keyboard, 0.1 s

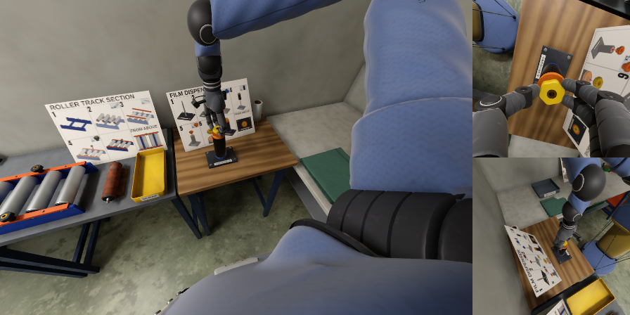R -81 431 540, 1 100 0, -53 1 85, 34, tips 0 -30 176, 15 26 177, -15 27 178. Camera 625, 0 76 66, 100 0 0

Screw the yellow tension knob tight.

> d1 x15
